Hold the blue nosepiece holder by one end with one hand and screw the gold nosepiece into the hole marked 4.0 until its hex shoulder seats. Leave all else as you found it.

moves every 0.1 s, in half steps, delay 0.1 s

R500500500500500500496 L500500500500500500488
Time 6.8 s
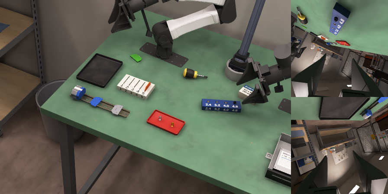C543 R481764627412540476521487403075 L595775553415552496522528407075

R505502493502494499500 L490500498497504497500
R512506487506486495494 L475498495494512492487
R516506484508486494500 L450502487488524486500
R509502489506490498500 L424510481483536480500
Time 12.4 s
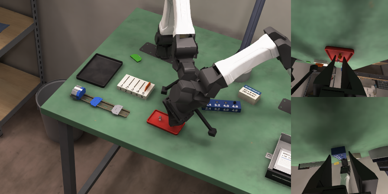C543 R571798568573568499502500600052 L540801541452580536446505416021

R500500500500500500500 L499496498
R503498500 L500498500500500500500
R503498500499500498497 L500498503500500500497
L498498504498500501496
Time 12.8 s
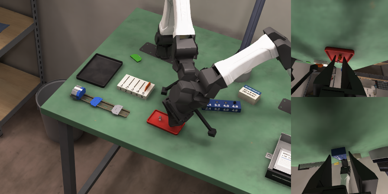C543 R571798568573568499502500600049 L540800541451580536446505416018

R503498500500500500497 L498498501
L499498498500500500497
R499496498500500500497
L498496504500500503497
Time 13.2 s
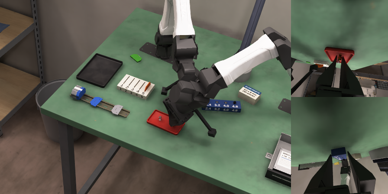C543 R571798568573568499502499600043 L540800541452580536446505416014

R503496500497500500497
L500498500500500500497
R500498500500500500497
hold
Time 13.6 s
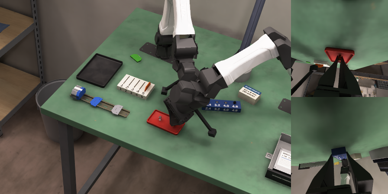C543 R571797568573568498502500600040 L540800541451580536446505416009

hold
R500498500500500500496
R500498500500500500509
hold
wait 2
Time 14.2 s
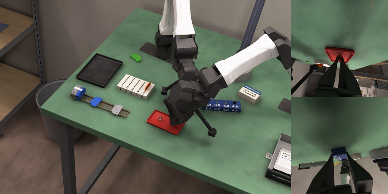C543 R571797568573568498502500600040 L540800541451580536446505416009

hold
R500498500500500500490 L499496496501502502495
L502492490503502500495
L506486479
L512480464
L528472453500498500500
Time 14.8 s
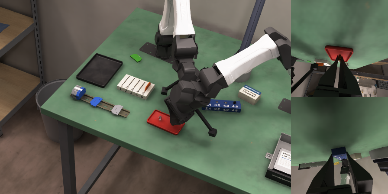C543 R571797568573568498502500600040 L541798539451579537445505417008

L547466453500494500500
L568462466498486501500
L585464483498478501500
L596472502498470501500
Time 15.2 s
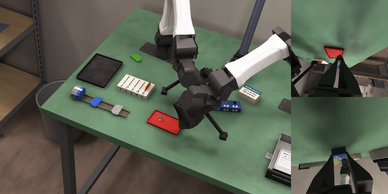C543 R571797568573568498502500600040 L552793530449580533451505413008

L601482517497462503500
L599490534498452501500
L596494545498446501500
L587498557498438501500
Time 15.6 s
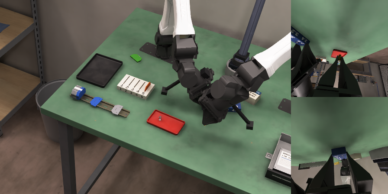C543 R571797568573568498502500600040 L570789534441579517477503403008

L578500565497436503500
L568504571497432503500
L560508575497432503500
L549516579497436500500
